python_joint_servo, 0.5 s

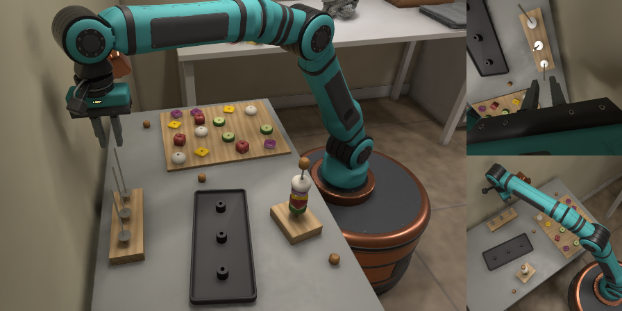R joints -40 27 56 0 97 117, 713 554 208, 0 0 -100, 97 24 0, 22. Camera 397 1142 660, 8 -78 -63, -100 -9 0
arm.servo_j([-0.704, 0.476, 0.977, 0.004, 1.686, 2.038])
arm.gripper.move(0.022)

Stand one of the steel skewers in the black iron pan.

arm.servo_j([-0.701, 0.452, 1.109, 0.004, 1.578, 2.035])
